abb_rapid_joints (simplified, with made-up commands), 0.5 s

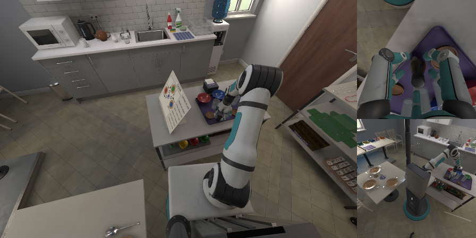R joints 23 44 96 0 41 -21, 581 -219 171, 0 0 -100, 100 -4 0, 59, tips 0 -38 146, 36 -11 147, 22 30 147, -22 30 147, -36 -12 146. Torso joints 751. Base. Head -5 54. Camera 16 179 947, 58 -5 -81, -9 -100 0
MoveAbsJ [22.9,43.7,95.8,0.0,40.6,-20.8], v10, fine, tool0;
g_MoveTo 59.3;
Set_thumb [0.0,-38.0,146.3];
Set_index [36.0,-11.3,146.8];
Set_middle [22.3,30.1,147.1];
Set_ring [-22.0,30.3,146.6];
Set_little [-36.1,-11.9,146.4];
Set_torso [751.3];
Set_base [0.0,0.0,0.0];
Set_head [-5.0,54.0];

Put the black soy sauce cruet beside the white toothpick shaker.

MoveAbsJ [22.9,45.3,95.7,0.0,39.0,-20.8], v40, fine, tool0;
g_MoveTo 54.4;
Set_thumb [0.0,-35.0,146.3];
Set_index [32.0,-10.9,146.8];
Set_middle [19.3,26.6,147.0];
Set_ring [-20.0,27.9,146.6];
Set_little [-33.6,-10.9,146.4];
